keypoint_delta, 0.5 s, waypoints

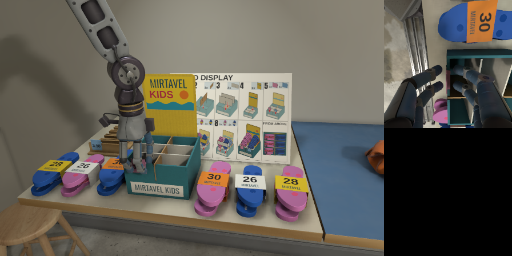R -157 375 617, 0 100 1, 19 -1 98, 20, tips 19 -18 146, 18 18 146, -18 18 146, -18 -18 146. Base. Camera 475, -2 41 91, 100 4 0

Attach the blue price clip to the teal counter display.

R495470505499500496501500504t500500499i500500500m500500500r500500500 B500500500
